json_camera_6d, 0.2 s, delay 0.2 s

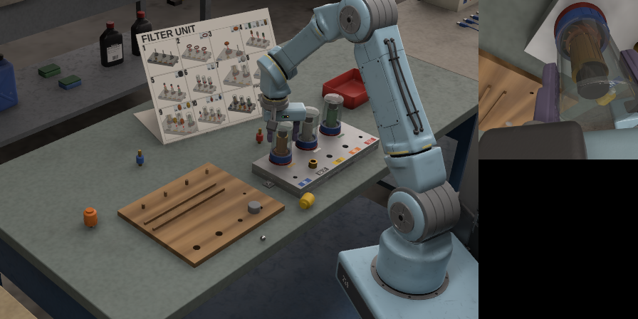R 83 -58 1866, -4 84 54, 99 -4 12, 52. Base. Camera 1918, 4 -84 -55
{"arm": {"position": [0.083, -0.058, 1.866], "rotation": [-0.122, -0.542, 0.831, 0.992, -0.036, 0.122], "gripper": 0.052}, "base": [0.000, 0.000, 0.000]}

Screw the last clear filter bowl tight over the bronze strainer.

{"arm": {"position": [0.092, -0.070, 1.884], "rotation": [0.697, -0.374, 0.612, 0.716, 0.405, -0.569], "gripper": 0.044}, "base": [0.000, 0.000, 0.000]}
